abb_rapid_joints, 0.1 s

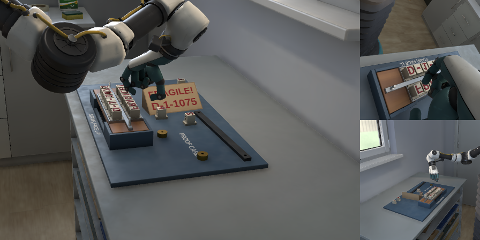R joints 14 54 91 92 -101 -81, 378 -414 123, 0 1 -100, -2 100 1, 27, tips 16 17 108, 16 74 108, 6 43 74, -10 41 66, -21 39 60. Torso joints 412. Base. Camera -491 -1035 548, 79 46 -41, 53 -85 5
MoveAbsJ [13.7,53.7,91.4,92.0,-101.2,-81.5], vmax, fine, tool0;
g_MoveTo 26.7;
Set_thumb [15.8,16.8,107.6];
Set_index [16.4,73.9,107.8];
Set_middle [6.4,43.2,73.9];
Set_ring [-9.6,40.6,65.8];
Set_little [-21.1,38.9,59.6];
Set_torso [411.6];
Set_base [0.0,0.0,0.0];

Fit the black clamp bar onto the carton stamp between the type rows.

MoveAbsJ [16.9,53.5,84.5,88.3,-93.9,-73.3], vmax, fine, tool0;
g_MoveTo 23.8;
Set_thumb [15.8,20.8,105.6];
Set_index [16.4,71.9,106.8];
Set_middle [6.4,43.2,72.9];
Set_ring [-9.6,40.6,64.8];
Set_little [-21.3,39.4,59.2];
